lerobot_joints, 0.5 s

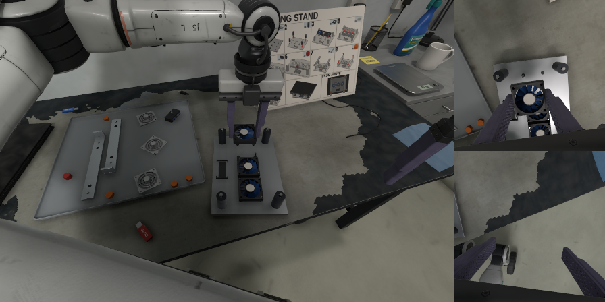R joints -26 132 28 116 -58 71 -140, 392 -295 167, 0 0 -100, 0 -100 0, 128. L joints 99 18 -98 82 -81 87 -101, 501 63 99, 0 1 -100, 28 -96 -1, 59. Torso joints 206. Base. Head 15 52. Camera 143 18 469, 60 16 -78, 25 -97 0
{"right_j1.pos": -26.3, "right_j2.pos": 132.0, "right_j3.pos": 28.0, "right_j4.pos": 115.6, "right_j5.pos": -57.6, "right_j6.pos": 70.8, "right_j7.pos": -140.2, "right_grip.pos": 100, "left_j1.pos": 98.6, "left_j2.pos": 18.2, "left_j3.pos": -97.6, "left_j4.pos": 81.8, "left_j5.pos": -81.2, "left_j6.pos": 86.9, "left_j7.pos": -101.2, "left_grip.pos": 46, "t1.pos": 206.1, "forward.pos": 0.0, "left.pos": 0.0, "turn_left.pos": 0.0, "pan.pos": 14.5, "tilt.pos": 51.6}

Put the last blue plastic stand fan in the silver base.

{"right_j1.pos": -26.1, "right_j2.pos": 131.9, "right_j3.pos": 28.1, "right_j4.pos": 115.5, "right_j5.pos": -57.4, "right_j6.pos": 71.0, "right_j7.pos": -140.3, "right_grip.pos": 100, "left_j1.pos": 96.9, "left_j2.pos": 16.3, "left_j3.pos": -100.2, "left_j4.pos": 79.9, "left_j5.pos": -82.1, "left_j6.pos": 83.1, "left_j7.pos": -103.0, "left_grip.pos": 38, "t1.pos": 204.6, "forward.pos": -0.2, "left.pos": 0.0, "turn_left.pos": 0.0, "pan.pos": 14.4, "tilt.pos": 51.6}
